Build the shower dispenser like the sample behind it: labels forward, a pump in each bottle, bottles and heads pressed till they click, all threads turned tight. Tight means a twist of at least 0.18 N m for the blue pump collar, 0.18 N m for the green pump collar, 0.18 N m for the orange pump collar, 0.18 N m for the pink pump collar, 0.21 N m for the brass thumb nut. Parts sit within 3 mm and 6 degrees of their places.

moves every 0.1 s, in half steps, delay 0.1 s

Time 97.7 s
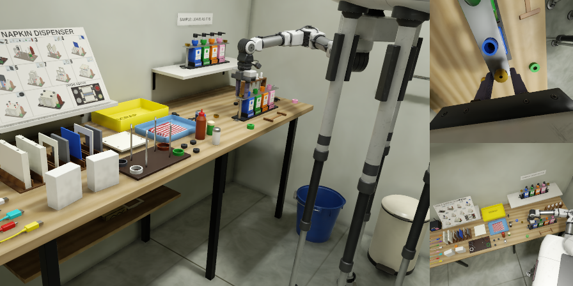C522 R540615692500600500587500451037e619545734

R500500500500384500500e498506500
R500500500500384500500
R500500500502386500500e498504500
R500500500500386500500e500500500
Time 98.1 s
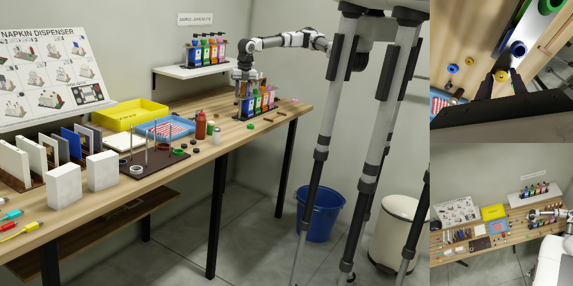C522 R540615692500600500595500532037e619546734

R500500500500384500500
R500500500500384500500e504506503
R500500500500394502500
R500502500500412500500e500498500
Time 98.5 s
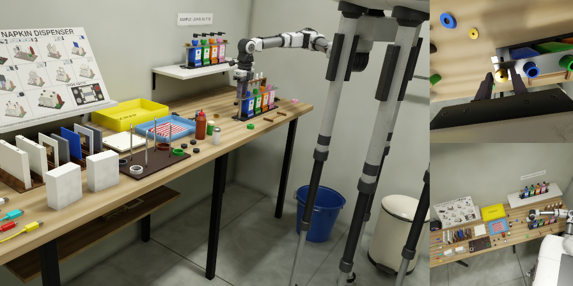C522 R540615692500600500549500587037e619547734

R500502500500442500500
R500500502500474500500
hold
hold
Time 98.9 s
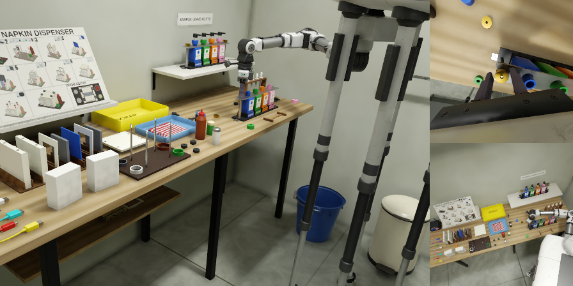C522 R540616692500600500516500599037e619547734

R500500500500500500500
hold
hold
R500500500500500500463
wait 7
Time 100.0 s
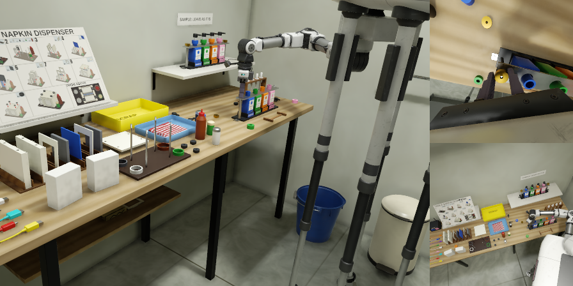C522 R540616692500600500516500599025e619547734

hold
hold
R500500498500516500500
R500500498500542500500
R500500498500572500500
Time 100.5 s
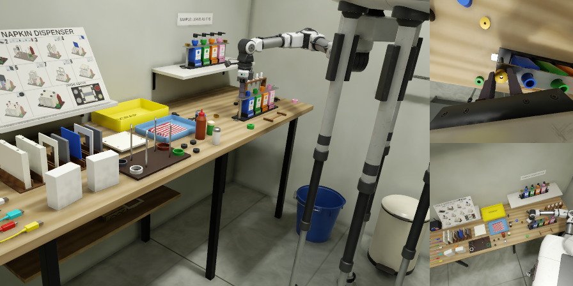C522 R540616692500600500524500597025e619547734

R500500498500596500500e500496500
R500500498500610500500
R500500498500616500500e496490497
R500500498500616500500
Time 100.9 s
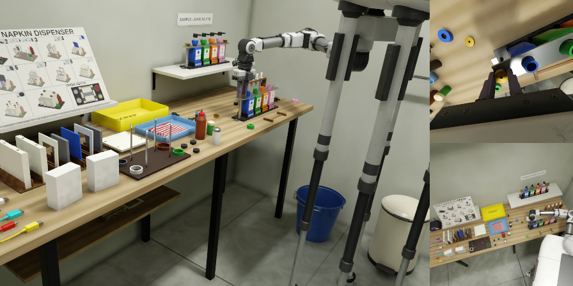C522 R540616692500600500587500550025e619546734

R500498498500616500500e496490497
R500498498500616500500
R500498498498616500500e498488498
R500498498498614500500
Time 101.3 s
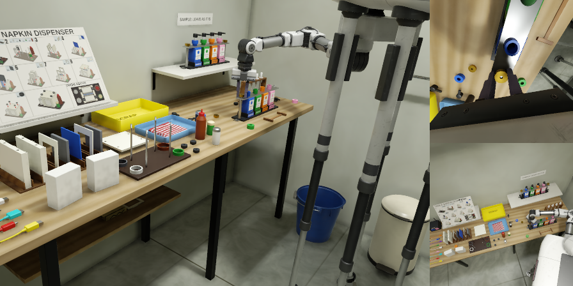C522 R540616692500600500595500469025e619545734

R500498498500614500500
R500498498498616500500e496494497
R500498498498616500500
R500498498500616500500e496490497
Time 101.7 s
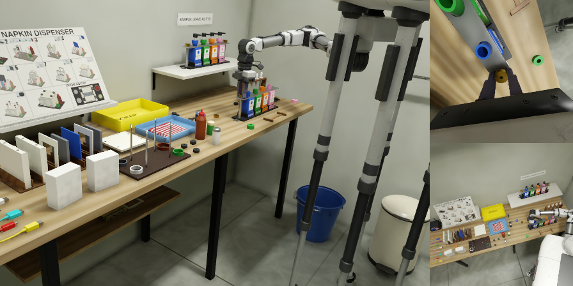C522 R540616692500600501550501413025e619544734

R500498498498616500500
R500498498498616500500e498490498
R500498498498616500500
R500498498498616500500e500486498
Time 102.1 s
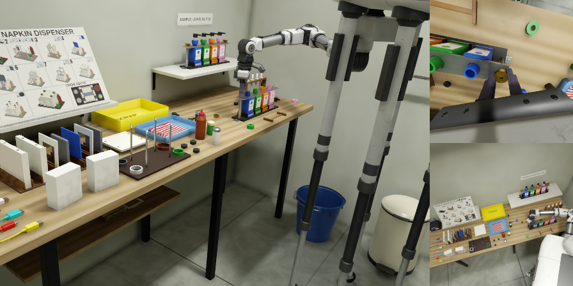C522 R540616692500600501469501405025e619542734

R500498498498616500500
R500498498500616500500
R500498498500616500500e498488498
R500498498498616502500
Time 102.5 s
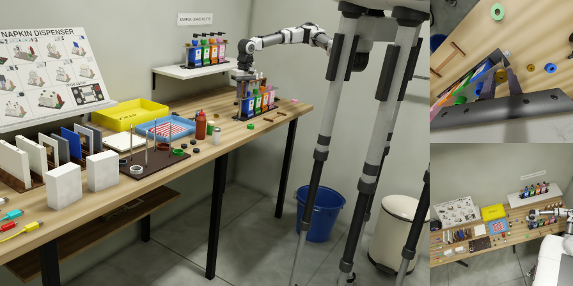C522 R540616692500600501408501460025e618540733

R500498498500616500500e500486498
R500498498500606500500
R498498498500588502500e502486498
R498498498500558502500
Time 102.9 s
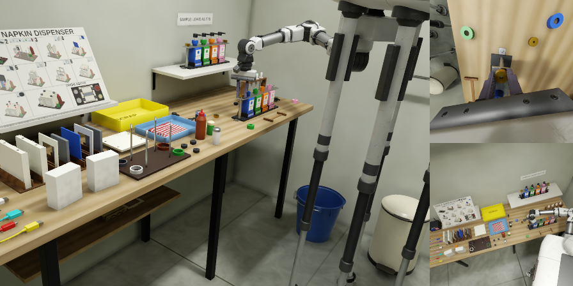C522 R540616692500600501410500543025e618537733

R500498498500528500500
hold
hold
R500498498500498502512
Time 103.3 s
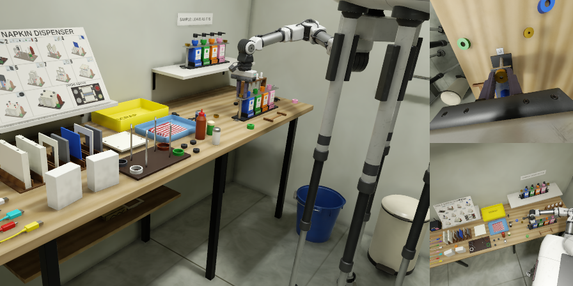C522 R540616692500600501416500554025e618536732

hold
hold
hold
R500500500500500500500
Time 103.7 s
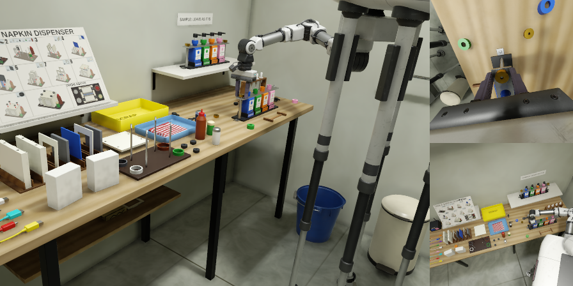C522 R540615691500600500416500554037e618536732

hold
R500500500500496500500
R500500500500472500500
R500500502500444500500e498504500
R500500502500416500500
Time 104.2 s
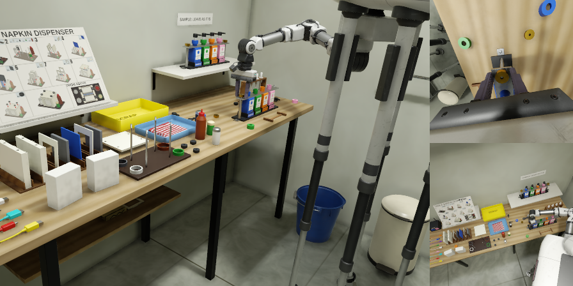C522 R540616691500600500409500542037e618537733

R500500500500396500500e502510502
R500500500500386500500
R500498500500384500500e502508502
R500500500500386500500
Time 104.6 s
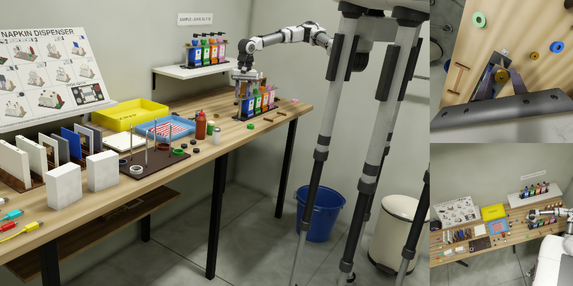C522 R540615692500600500405500469037e618540733

R500500500502386500500e500510502
R500500500500386500500
R500500500500386500500e498508500
R500500500500386500500
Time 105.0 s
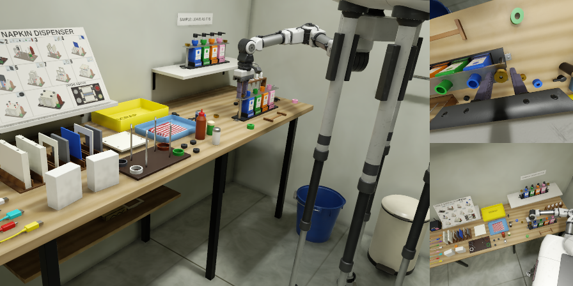C522 R540615692500600500459500409037e619542734

R500500500500384500500e498504500
R500500500500384500500
R500500500500386500500e498504500
R500500500500386502500
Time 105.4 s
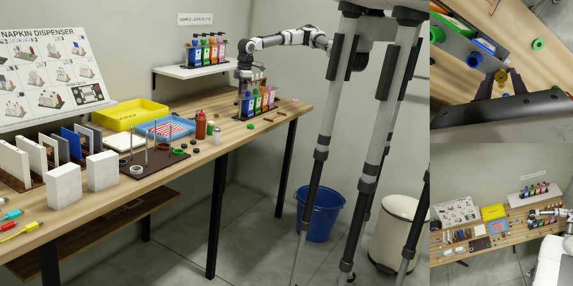C522 R540615692500600500540500408037e619544734

R500500500500386502500e500506500
R500500500502386500500
R500500500502386500500e498504500
R500500500500384500500
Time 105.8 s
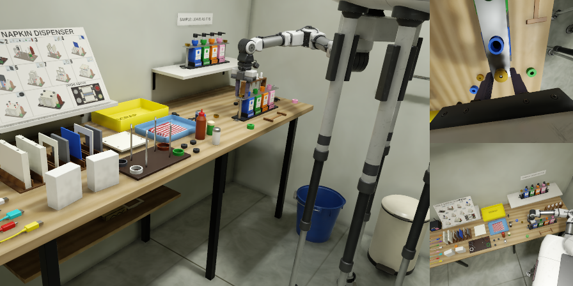C522 R540615692500600500595500467037e619545734

R500500500500384500500e500502500
R500500500500386500500
R500500500500386500500e500502500
R500500500500386500500
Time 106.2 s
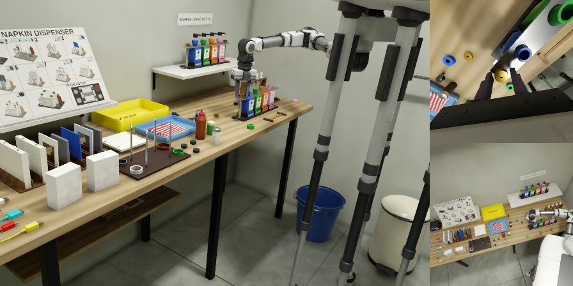C522 R540615692500600500588500548037e619546734

R500500500500386502500e500506500
R500500500500386502500
R500500502500388500500e500502500
R500500500502404500500
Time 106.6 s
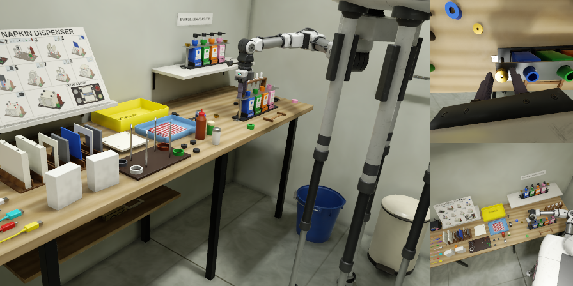C522 R540615692500600500533500594037e619548734

R500500500502424500500
R500500500500456500500
hold
hold
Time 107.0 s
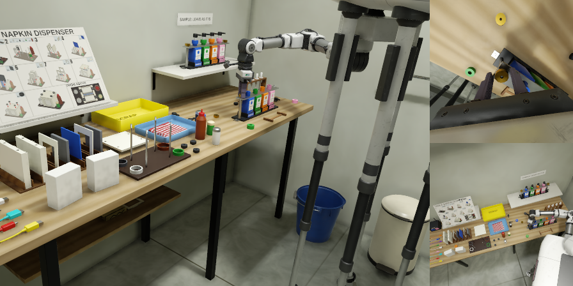C522 R540615692500600501479499598037e619548734

hold
R500500500500500500463
hold
hold
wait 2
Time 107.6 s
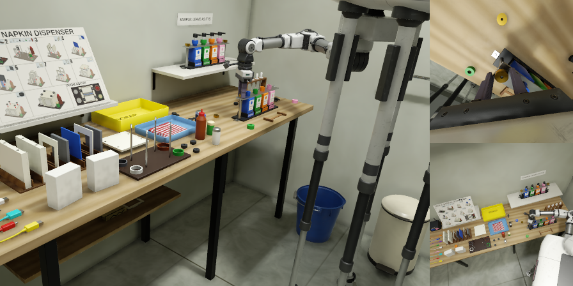C522 R540615692500600500478500598025e619549734

hold
hold
hold
R500500498500516500500e500494500
R500500498500542500500
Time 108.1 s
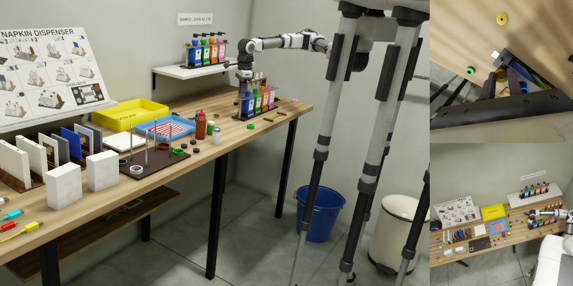C522 R540615692500600500479500598025e619548734

R500500498500570500500e500496500
R500500498500596500500e502492500
R500500498500610500500
R500500498500614500500e500496500
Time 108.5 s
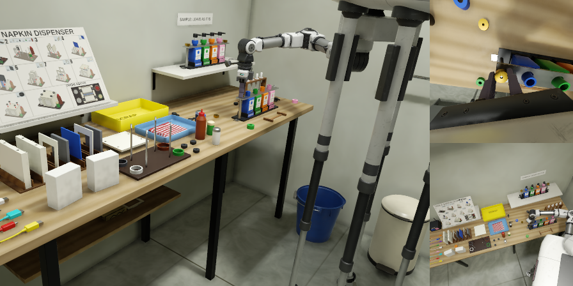C522 R540615692500600501544499590025e619547734

R500500498498616500500
R500500498498616500500e502492500
R500500498500616500500
R500500498500616500500e502492500
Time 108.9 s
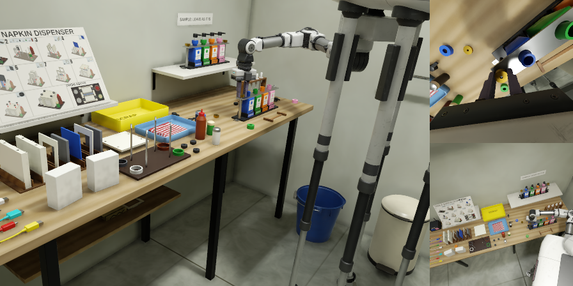C522 R540615692500600500592500538025e619546734

R500500498500616500500
R500500498500614500500e500496500
R500500498500614500500e502490500
R498500498500614500500
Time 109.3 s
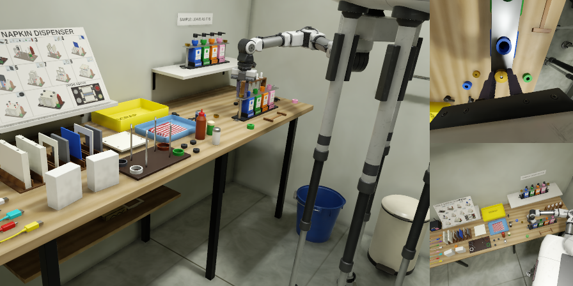C522 R540615692500600501590500457025e619545734

R498500498500614500500e500494500
R498500498500616500500e500494500
R498500498500616500500e502490500
R498500498500614500500
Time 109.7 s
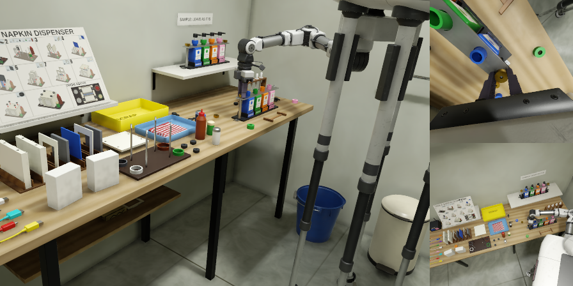C522 R540616692500600500529500404025e619544734

R498500498500614500500e502490500
R498500498500614502500
R498500498500614500500e498486498
R498500498500614500500
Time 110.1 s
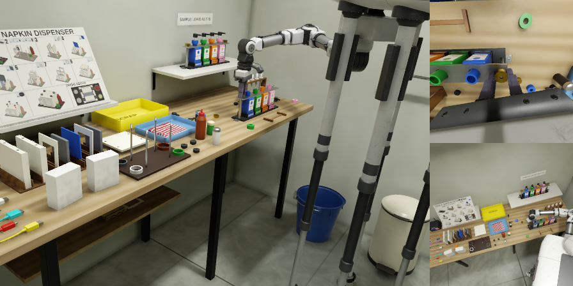C522 R540616692500600500449501414025e619542734

R498500498500616500500e498488498
R498500498500616500500
R498500498500614500500e498488498
R498500498500614500500
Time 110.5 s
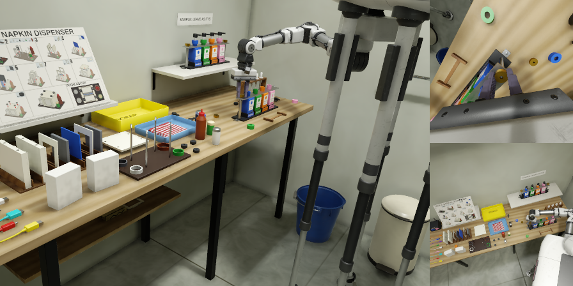C522 R540616692500600500400500490025e618539733

R500500498500604500500e500486498
R500500498500586500500
R500500498500560500500
hold
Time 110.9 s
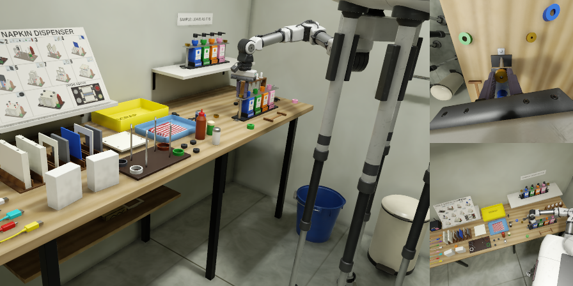C522 R540616692500600500414500551025e618537733

R500500498500508500500
hold
hold
R500500498500498500512
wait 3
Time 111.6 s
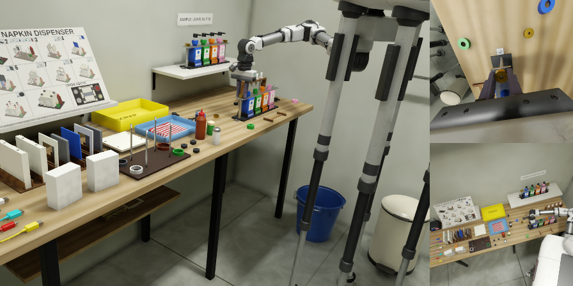C522 R540616692500600500416500554025e618537733

hold
hold
R500500502500484500500
R500500502500458500500e502498500
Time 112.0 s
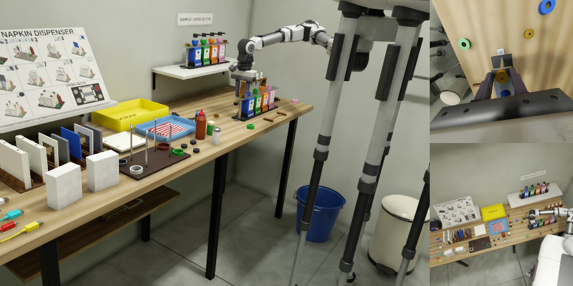C522 R540616691500600500415500552037e618538733

R500500500500430500500
R500500500500404500500e502510502
R500500500500390500500
R500500502500386502500e504510503
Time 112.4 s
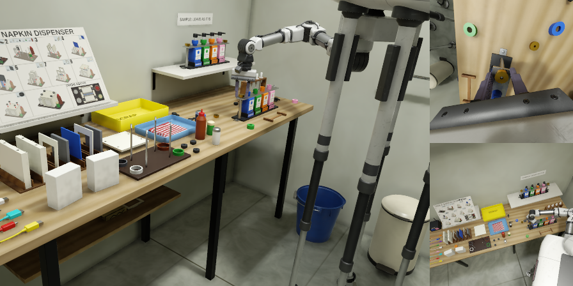C522 R540616692500600500400500509037e618538733

R500500500500386500500
R500500500500386500500e502508502
R500500500500386500500
R500500500500386500500e502508502
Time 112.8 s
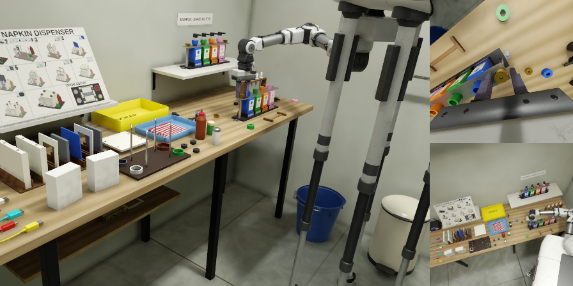C522 R540616692500600500433500426037e619542734

R500502500500384500500
R500500500502384500500e498504500
R500500500500386500500
R500500500500386500500e498506500
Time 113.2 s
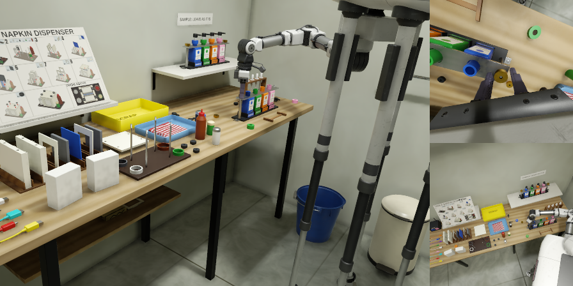C522 R540616692500600500500500400037e619543734

R500500500500386500500
R500500500500386500500e504504503
R500500500500386500500
R500500502500386500500e500502500
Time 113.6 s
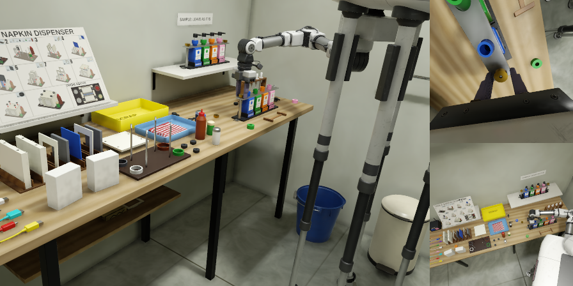C522 R540616692500600500574500433037e619545734

R500500500500384502500
R500500500500384502500e500506500
R500500500502386500500
R500500500502386500500e498504500
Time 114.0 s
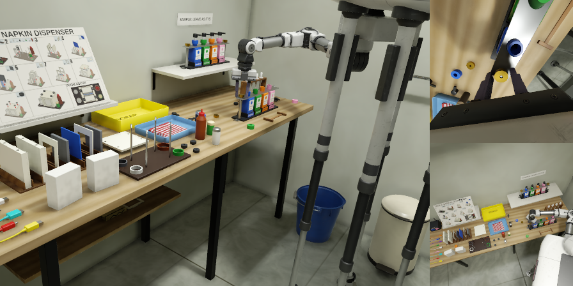C522 R540616692500600500600500510037e619546734

R500500500500386500500e500502500
R500500500500386500500
R500500500500386500500e500502500
R500500500500384500500
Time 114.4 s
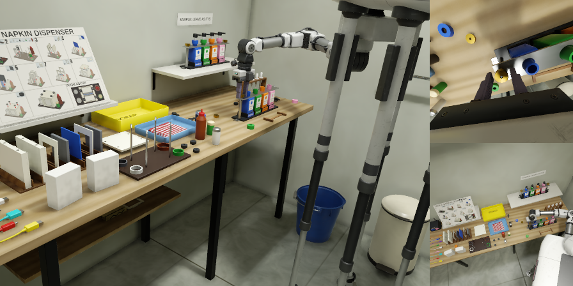C522 R540616692500600500560500580037e619547734

R500500500500394500500e500502500
R500500500500414500500
R500500500500442500500
R500500500500472500500
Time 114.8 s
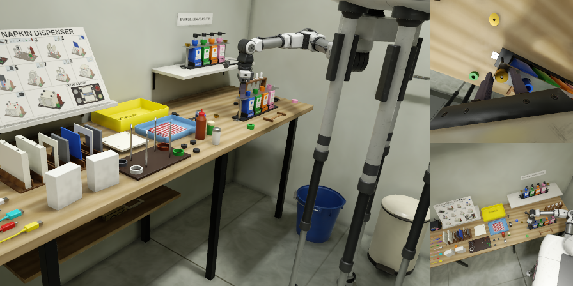C522 R540616692500600500490500599037e619548734

hold
hold
R500500500500500500463
hold
hold
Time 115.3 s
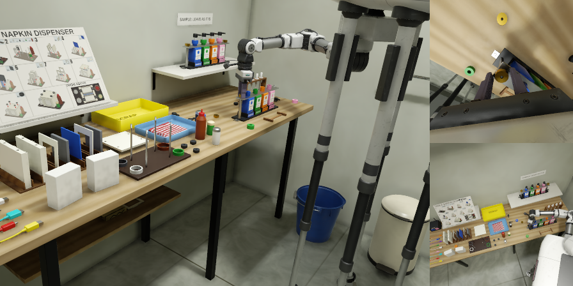C522 R540616692500600500477500597037e619548734

hold
hold
hold
R500500498500506500500
R500500498500528500500e500496500
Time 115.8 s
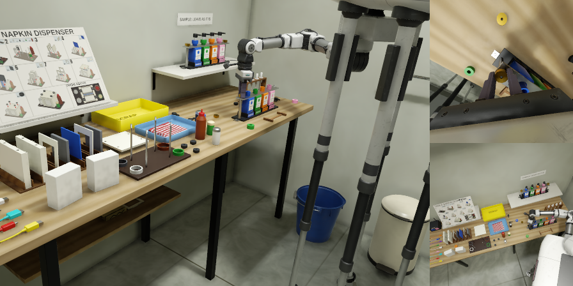C522 R540616692500600501478500597025e619548734

R500500498500556500500
R500500498500584500500e500496500
R500500498500604500500e502490500
R500500498500614500500
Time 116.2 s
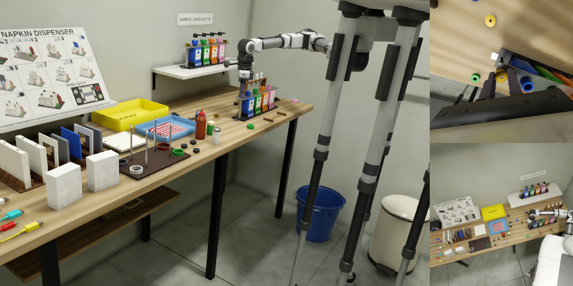C522 R540616692500600501514499599025e619548734

R500500498500616500500e500498500
R500500498500616502500e502496500
R500500498500616500500
R500500498500616500500e500496500
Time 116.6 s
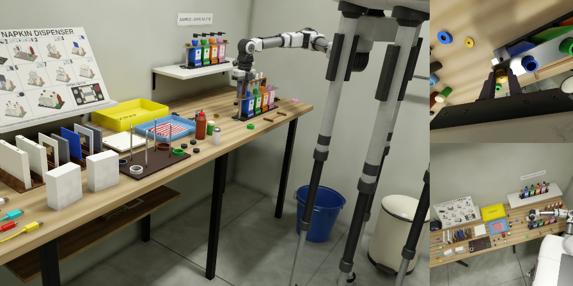C522 R540616692500600501582500557025e619547734

R500500498498616500500e502492500
R500500498498616500500
R500500498500616500500e502492500
R500500498500614500500
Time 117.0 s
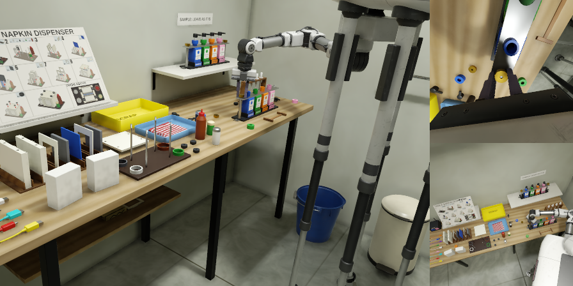C522 R540616692500600500594500467025e619545734

R498500498500614500500e500494500
R498500498500614500500e500492500
R498500498500616500500
R500500498500616500500e498490498
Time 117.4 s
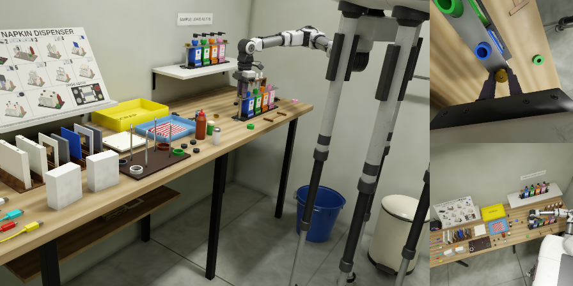C522 R540616692500600501549500413025e619544734

R498500498500614502500
R498500498500614502500e498490498
R498500498500614500500
R498500498500614500500e502490500
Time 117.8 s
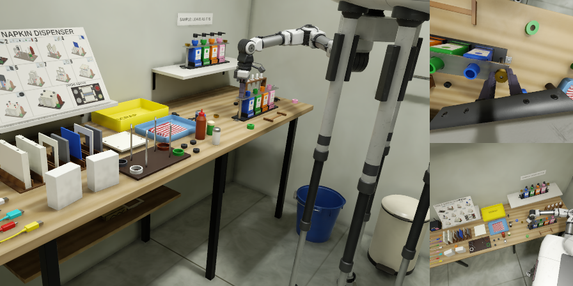C522 R540616692500600500468501405025e618542734

R498500498500614502500
R498500498500616500500e498488498
R498500498500616500500
R498500498500614500500e498488498
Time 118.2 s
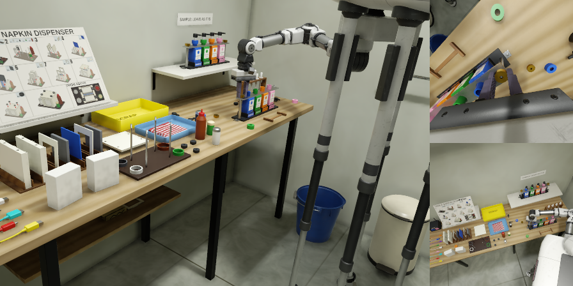C522 R540616692500600500408500460025e618540733

R500500498500612500500
R500500498500596500500e500488498
R500500498500574500500
R500500498500542500500
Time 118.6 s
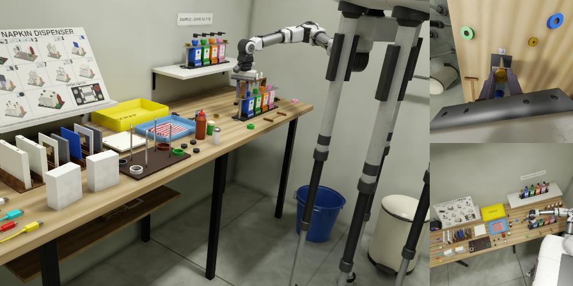C522 R540616692500600500407500536025e618538733

R500500498500516500500
hold
hold
R500500498500500500512
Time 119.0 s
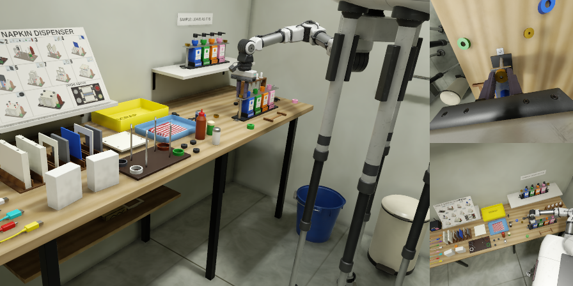C522 R540616692500600500416500554025e618538733

hold
hold
hold
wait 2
R500500502500494500500
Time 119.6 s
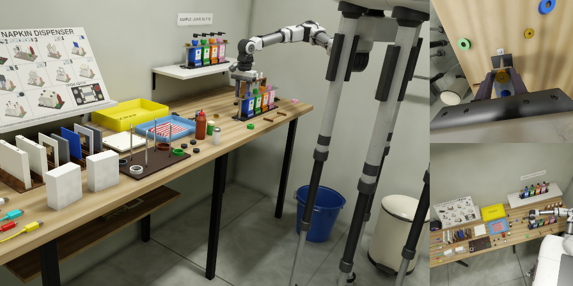C522 R540616692500600500416500554037e618538733

R500500500500472500500e500498500
R500500500500444502500
R500500500500414500500e502508502
R500500500500394500500
